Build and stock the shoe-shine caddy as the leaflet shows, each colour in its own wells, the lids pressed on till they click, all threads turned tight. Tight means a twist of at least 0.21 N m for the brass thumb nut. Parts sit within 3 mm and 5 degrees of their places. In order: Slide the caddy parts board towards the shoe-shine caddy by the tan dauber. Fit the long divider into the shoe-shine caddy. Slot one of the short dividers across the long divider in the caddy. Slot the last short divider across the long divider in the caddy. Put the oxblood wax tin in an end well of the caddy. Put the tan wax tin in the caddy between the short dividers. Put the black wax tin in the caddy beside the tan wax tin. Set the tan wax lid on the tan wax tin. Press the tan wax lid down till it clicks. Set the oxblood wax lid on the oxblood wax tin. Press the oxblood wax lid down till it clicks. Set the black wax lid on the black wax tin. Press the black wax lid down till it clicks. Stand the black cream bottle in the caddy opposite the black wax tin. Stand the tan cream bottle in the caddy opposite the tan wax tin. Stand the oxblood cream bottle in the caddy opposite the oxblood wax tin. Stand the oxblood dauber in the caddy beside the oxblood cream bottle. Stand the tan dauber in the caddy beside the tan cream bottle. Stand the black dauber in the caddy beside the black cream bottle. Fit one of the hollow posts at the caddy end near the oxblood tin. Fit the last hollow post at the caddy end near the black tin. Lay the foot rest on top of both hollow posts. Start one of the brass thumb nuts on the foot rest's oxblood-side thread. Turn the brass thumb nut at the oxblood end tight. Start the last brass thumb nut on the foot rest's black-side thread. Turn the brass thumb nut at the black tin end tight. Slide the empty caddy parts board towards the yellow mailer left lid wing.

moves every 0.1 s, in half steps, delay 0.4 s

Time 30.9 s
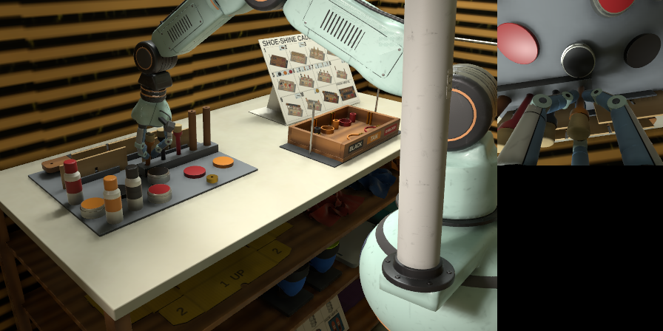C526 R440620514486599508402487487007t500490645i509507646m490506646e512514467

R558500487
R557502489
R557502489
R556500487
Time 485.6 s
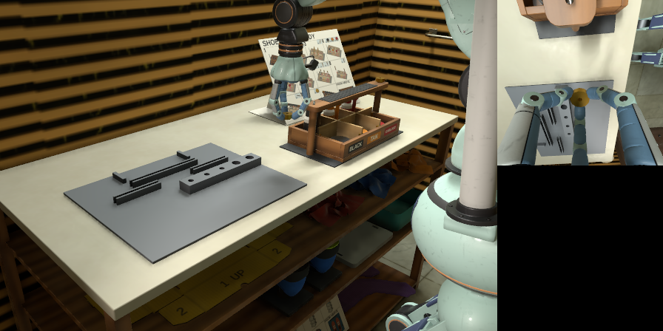C526 R528596530500600498521498402024t500479646i517510645m483509645e579477490

R537500540500492500500
R534504536
R527506528
R520508521
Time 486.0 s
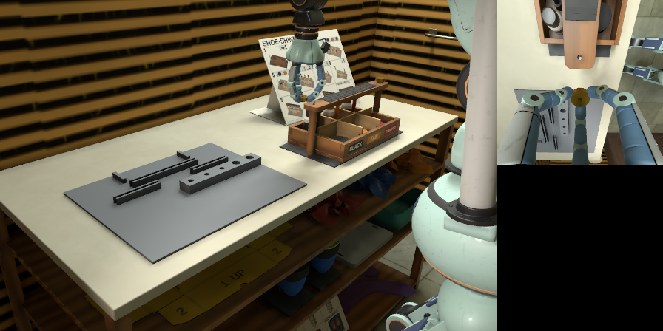C526 R537589539501600499530499404024t500480646i518509646m484510645e586474490

R515506515
R512502513
R507500507502500498500
hold
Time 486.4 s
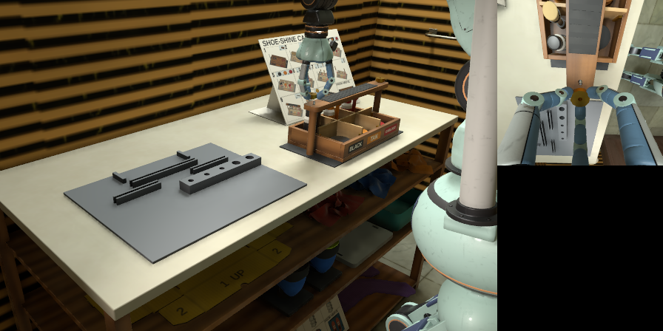C526 R545589548500600498533498406023t500480646i517510646m484510645e588475493

R498500498
hold
hold
hold
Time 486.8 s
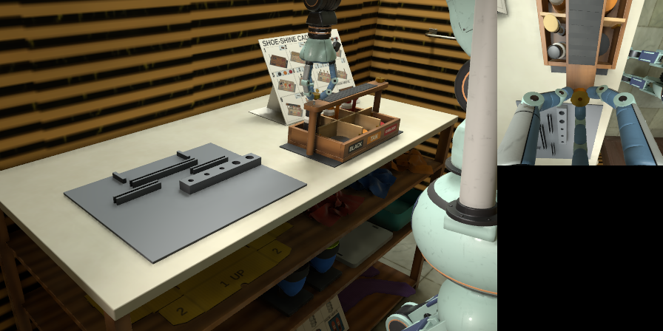C526 R547590550501600499533499406023t500480646i517510646m484510645e588475494

hold
R500502500
R500502500498500500500
R500502500
R500502500
R500506500
R500506500
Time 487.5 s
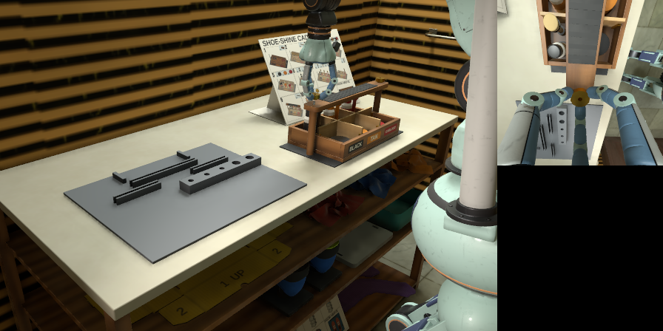C526 R547590550501600499533499406023t500480646i517510646m484510645e588475494

R500506500i485494493m511494495
R500506500
R500508500
R500508500
